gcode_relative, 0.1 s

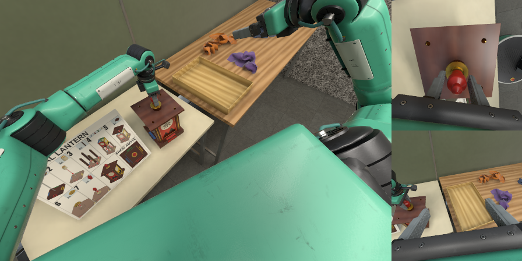R 469 -400 593, 85 0 -53, 14 -97 22, 110. L 654 -102 267, 1 0 -100, -100 0 -1, 44. Base. Camera 117 -35 801, 47 -25 -84, -46 -89 0

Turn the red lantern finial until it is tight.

T2 G91 G1 X-0.3 Y-0.2 Z0.3 A-0.5 B-0.3 C11.2 S44.4
